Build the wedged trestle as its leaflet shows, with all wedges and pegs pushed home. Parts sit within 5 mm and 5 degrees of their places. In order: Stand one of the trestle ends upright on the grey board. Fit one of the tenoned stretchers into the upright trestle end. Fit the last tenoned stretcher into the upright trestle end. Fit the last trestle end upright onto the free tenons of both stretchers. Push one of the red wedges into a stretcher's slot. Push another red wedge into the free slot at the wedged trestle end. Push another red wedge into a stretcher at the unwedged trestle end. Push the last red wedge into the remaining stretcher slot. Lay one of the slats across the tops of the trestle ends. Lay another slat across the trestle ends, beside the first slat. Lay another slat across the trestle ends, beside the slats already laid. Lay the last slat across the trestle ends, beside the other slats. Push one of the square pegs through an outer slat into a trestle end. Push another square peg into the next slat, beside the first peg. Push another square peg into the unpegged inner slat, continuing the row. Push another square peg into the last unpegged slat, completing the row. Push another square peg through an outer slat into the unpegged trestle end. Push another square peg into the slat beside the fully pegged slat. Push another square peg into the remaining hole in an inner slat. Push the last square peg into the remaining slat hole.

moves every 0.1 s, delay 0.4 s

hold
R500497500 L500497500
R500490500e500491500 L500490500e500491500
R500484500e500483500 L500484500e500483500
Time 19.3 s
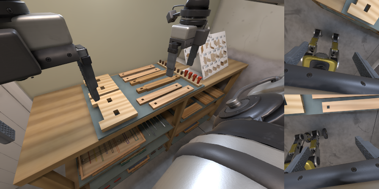C540 R530543332500600500575499566110e595501302 L464536277500600500575500566110e408489232

R500483500e500481500 L500483500e500481500
R500487500e500486500 L500488500e500486500
L500494500e500493500
Le500499501
hold
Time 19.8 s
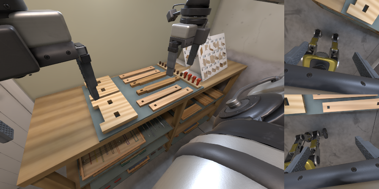C540 R530543332500600500575499566110e594502302 L464535277500600500575500566110e408490231

hold
hold
B501500505
B502500513
B503500521
R499500500 B504500529
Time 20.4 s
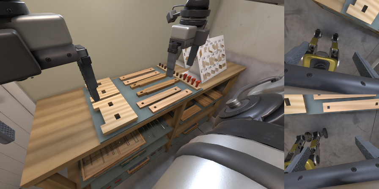C540 R530543332500600500575499566110e595501302 L464536277500600500575500566110e408489232

B505500537
B506500545
R499500500 B508501552
B509501558
B509500564
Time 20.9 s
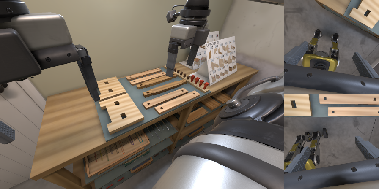C540 R530543332500600500575499566110e596501300 L464536277500600500575500566110e408489233

B510500569
R500500500 L500500499 B511501573
B511501577
B511501580
B511501581
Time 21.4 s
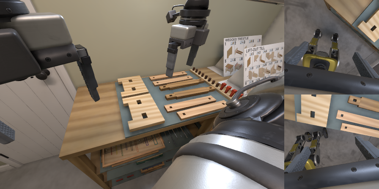C540 R530543332500600500575499566110e594501302 L464535277500600500575500566110e408489232

B512501582
B512501582
B512501581
B511501579
B511501577
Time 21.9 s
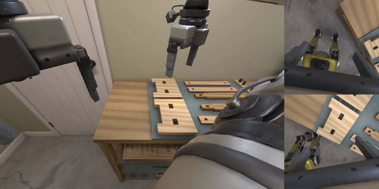C540 R530543332501600500575499566110e594500302 L463536277500600500575500566110e408489231

B510501574
B510500569
B509500564
B508500558
B508501552
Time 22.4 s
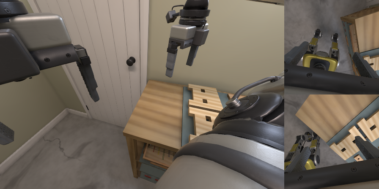C540 R530543332501600500575499566110e597500299 L463536277500600500575500566110e409489234

B507501546
B505500538
R501500500 B504500530
B503500522
L501500501 B502500514
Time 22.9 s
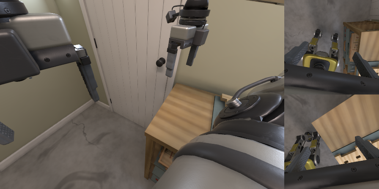C540 R530543332501600500575499566110e596500300 L463536277500600500575500566110e409489233

R501500500
hold
hold
hold
R499500500
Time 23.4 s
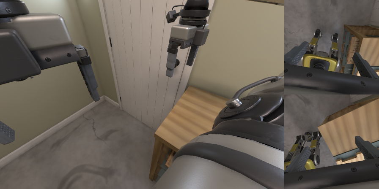C540 R530543332501600500575499566110e595501302 L464536277500600500575500566110e408489232

hold
hold
hold
B495500500
B486500500
B476500501
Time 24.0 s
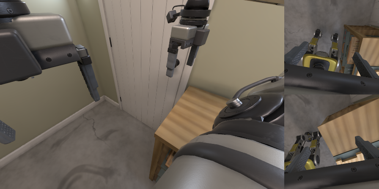C540 R530543332500600500575499566110e595501302 L464536277500600500575500566110e408489232

B466500501
B458500502
B450500502
B444500502
B439500502
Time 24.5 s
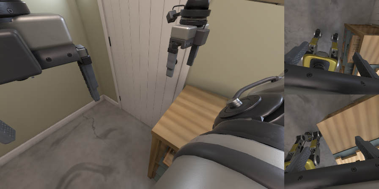C540 R530543332501600500575499566110e594501303 L464536277500600500575500566110e407489233

B435500502
B433500502
B432500502
B433500502
B435500502
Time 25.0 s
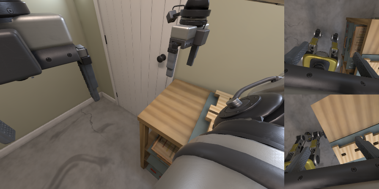C540 R530543332501600500575499566110e592501304 L464536277500600500575500566110e406489234

B439499502
B443499502
B450500502
B457500502
B466500501
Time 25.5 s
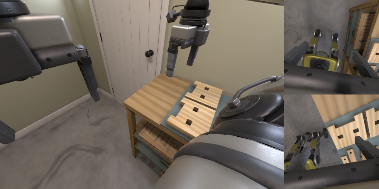C540 R530543332500600501575499566110e594501302 L464536277500600500575500566110e408489232

B475500501
B484500501
hold
hold
hold
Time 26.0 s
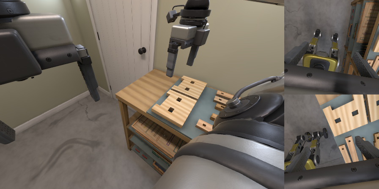C540 R530543332500600501575499566110e593501303 L464535277500600500575500566110e407489233

hold
hold
hold
B501500494
B504500484
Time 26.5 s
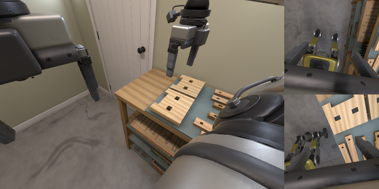C540 R530543332500600500575499566110e595501302 L464536277500600500575500566110e408489232

B506500473
B509500463
R501500500 B511499453
B513499444
L501500501 B514499436
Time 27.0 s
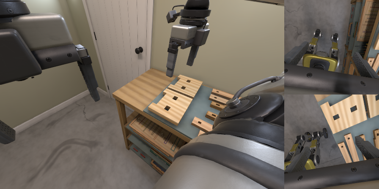C540 R530543332500600500575499566110e594501303 L464536277500600500575500566110e408489231

R501500500 B516499430
B517499426
B518499423
B518499422
B517499422
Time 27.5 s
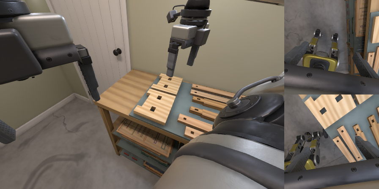C540 R531543332500600500575499566110e595501302 L464536277500600500575500566110e408489232

B517499424
B517499428
B515499433
B513499440
B512499448
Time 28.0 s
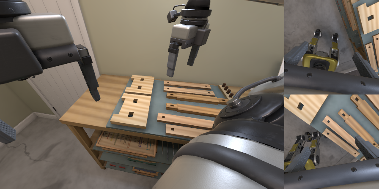C540 R531543332500600500575500566110e593501304 L464536277500600500575500566110e409489228

B510499457
R499500500 B508500467
B505500477
R499500499 B503500488
R499500500 L499500499
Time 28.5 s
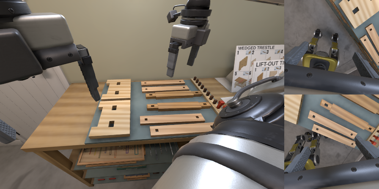C540 R531543332500600500575500566110e595501302 L464536277500600500575500566110e408489232

hold
hold
hold
hold
hold
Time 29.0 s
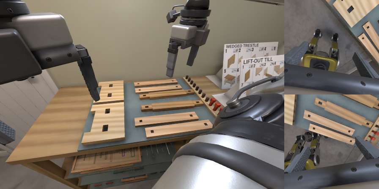C540 R530543332500600500575499566110e595501302 L464536277500600500575500566110e408489231

hold
R498501500
R493505500499499502500
R486509500497497505500
R480514500496496507500
R474518498495496508500
R468521496493496511500
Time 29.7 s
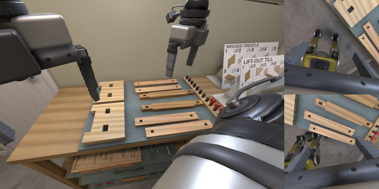C540 R529544332500600500575500566110e594501302 L464536277500600500575500566110e408489232

R464523494492496513500
R462524492491497515500e494527521
R461524489489499517500e496534520
R461523488487501519500e497536516
R462521488487503520500e499536511
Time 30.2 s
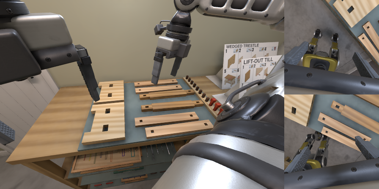C540 R514554330482598488567521571110e591508312 L464536277500600500575500566110e408489232

R465518489486506520500e500539507
R469515491486509519500e503541502
R473514495486511519500e506542497
R478512500487513518500e506539492
R485511505487515515500e509534487
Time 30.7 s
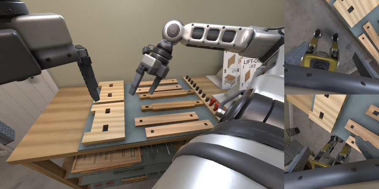C540 R494566324450581468556558559110e589526319 L464536277500600500575500566110e408489232

R490509508489516513500e510529484
R495509510490516511500e511524482
R499509511492516509500e511519481
R502508511493514507500e510515482
R504507511495512505500e508512484
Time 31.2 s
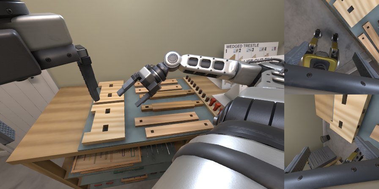C540 R483573325421552468545585529110e593545315 L464536277500600500575500566110e408489232

R505506509496510504500e506507487
R504504506498506502500
R502502503499503501500
R500501502
hold
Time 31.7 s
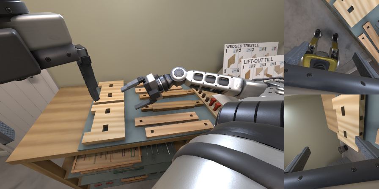C540 R484577330409538484538592507110e598552305 L464536277500600500575500566110e408489232

hold
R488508501 L481501500505502497500
R477516503e484480530 L462502500510504494487
R476518504e483482529 L458502500511505493500
R483517505e486497518 L468501500510504494500
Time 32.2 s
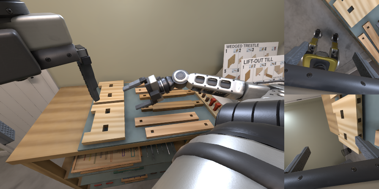C540 R485577331408537486537593506110e598553305 L464536277500600500575500566110e408489232

R488516504500501500500e488515508 L475500500509504495500
R489513501e490521503 L471500501510504495480
R492509499e494514501 L463501501512505493500
R497504499 L457501500514506492479
L456500499515506492500
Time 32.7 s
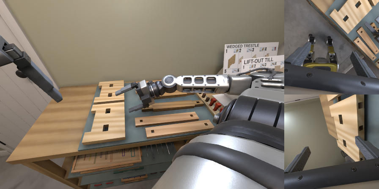C540 R475585333408537486537593506110e592548315 L447536277511598517578481559097e394497218

L456500500515506491494
L456500500515506491500
L454500500515506492500e497524466
R500500500 L453499499514506492500e500519471
L461500499511505494500
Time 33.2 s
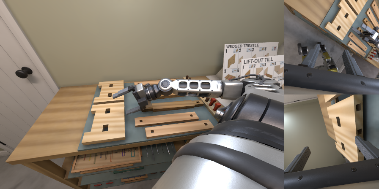C540 R473588333408537487537593505110e589554316 L423536278529587540579454541050e382516194

L480500500
L495500501
hold
hold
R498517499500499500500
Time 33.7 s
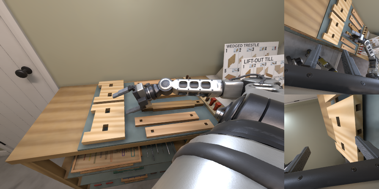C540 R473588333408538487537593505110e590554316 L403536277543572554575438522050e381525181

R498532498
R498525499
R498511499
R498502500
R498501500
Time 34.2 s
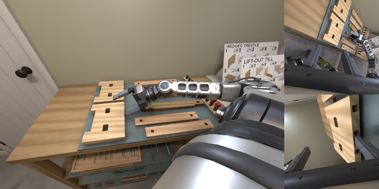C540 R472594333408537486537593506110e588560314 L403536277543573554575438523050e381525181

R495501500 L500500500
R493501499
R492501499
R493500499
R494493499
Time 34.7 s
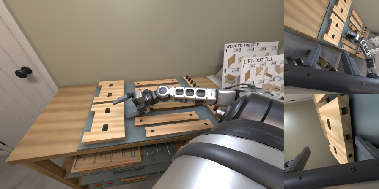C540 R471597333408538486537593506109e587562314 L403536277543573554576439523050e381525182

R495485499500500501471
R493474499500500500500
R490468498500500498477
R487473497501499493500
R486482497502499487486
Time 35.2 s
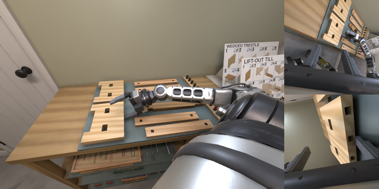C540 R468594332408538486537593506090e585561316 L403536277543573554575438523050e381525181

R485487498503500483500e475497519
R485489498503501483487
R485490498502500483500
R485490498502500483495
R482490498503500483500
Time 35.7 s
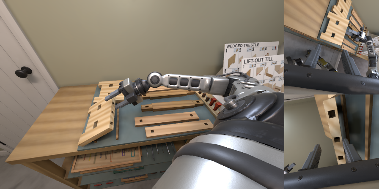C540 R461582331417554487553584509053e578556325 L403536277543573554576439523050e381525181

R479492497503500483500
R475500496503500483500
R472509496503500483497
R472515496502500483500
R474516496502500483495
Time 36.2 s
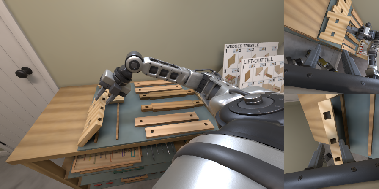C540 R452577330438578490577562512036e554559334 L403536277543573554576439523050e381525181

R480512497503500484500
R487507498503500485500
R494503499501500491500
R499501500500500497500
hold
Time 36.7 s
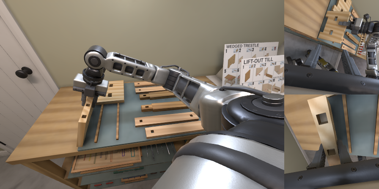C540 R438584328467594495593534514028e525556336 L403536277543573554576439523050e381525181

R500499500500500500482
hold
R500500500
hold
R500500500
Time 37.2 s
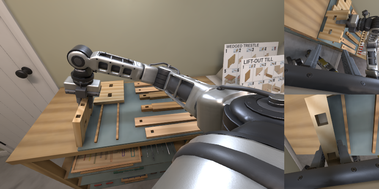C540 R437584328475597496596526514027e519554335 L403536277543573554576439523050e381525181

R494498499501500493500
R488496498502499486500
R484496497503500483500
R485497497503500485500e462477487
R491499498502500491500e477481492
